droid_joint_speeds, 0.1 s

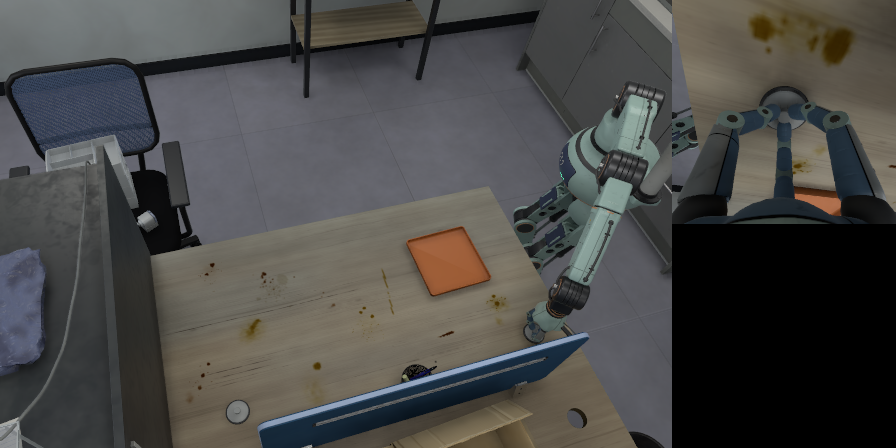R joints -67 75 52 -5 52 63, 244 616 777, -1 0 -100, 99 13 -1, 12, tips 0 -14 146, 12 7 146, -13 8 145. Torso joints 315. Base. Camera 888 1329 2262, 0 -57 -82, -99 -8 6

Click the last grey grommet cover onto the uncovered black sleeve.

[0.01, 0.14, -0.08, 0.00, -0.06, 0.00, 1.00, 0.000, 0.000, 0.000, 0.000, 0.000, 0.000, 0.000, 0.000, 0.000, 0.000, 0.000, 0.000, 0.00]
